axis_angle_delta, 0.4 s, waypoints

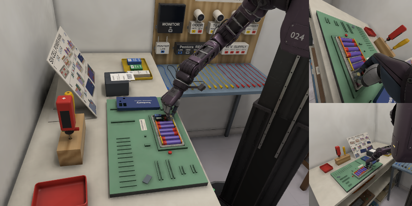R 260 -332 47, -1 1 -100, 100 -4 -1, 2, tips 13 29 104, 13 51 105, 6 38 53, -9 36 47, -18 35 43. Base. Camera 871 126 603, -62 -56 -55, -70 71 7

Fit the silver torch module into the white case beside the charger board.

position: 0.1 0.0 -0.3; rotation: 0.79 -0.62 0.00 2.3; gripper: 0.0; thumb: 0.1 0.9 -0.3; index: 0.1 -0.9 -0.3; middle: 0.0 0.0 0.0; ring: 0.0 0.0 0.0; little: 0.1 -0.1 0.1
base: 0.0 0.0 0.0
